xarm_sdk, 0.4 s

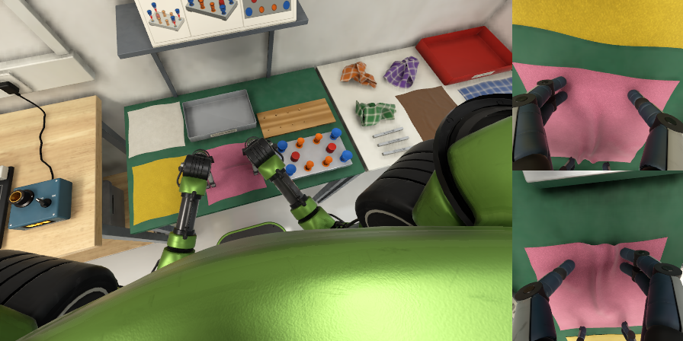R 423 -100 831, -1 0 -100, -100 0 1, 65, tips 0 -42 145, 12 40 146, -12 40 147. L 426 99 825, -1 0 -100, 100 1 -1, 88, tips 0 53 145, 12 -52 147, -12 -52 146. Base. Head -15 69. Camera 86 -14 1630, 35 -9 -93, -26 -97 0
right.set_servo_cartesian([423.3, -99.5, 831.3, 179.7, -0.2, -89.9])
right.set_gripper_position(438)
right.move_thumb(0.0, -42.2, 145.3)
right.move_index(11.5, 39.9, 146.5)
right.move_middle(-11.5, 40.0, 146.5)
left.set_servo_cartesian([425.8, 98.6, 824.5, -179.3, -0.2, 90.3])
left.set_gripper_position(594)
left.move_thumb(0.0, 53.3, 145.4)
left.move_index(11.5, -52.0, 146.7)
left.move_middle(-11.5, -51.9, 146.4)
base.move(0.0, 0.0, 0.0)
head.move(-14.9, 68.7)

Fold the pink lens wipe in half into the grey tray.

right.set_servo_cartesian([423.1, -99.7, 827.8, 179.7, -0.2, -89.9])
right.set_gripper_position(485)
right.move_thumb(0.0, -45.4, 145.1)
right.move_index(11.5, 43.5, 146.2)
right.move_middle(-11.5, 43.7, 146.3)
left.set_servo_cartesian([425.9, 98.9, 823.9, -179.3, -0.3, 90.3])
left.move_thumb(0.0, 52.7, 145.0)
left.move_index(11.5, -52.0, 146.1)
left.move_middle(-11.5, -52.4, 146.2)
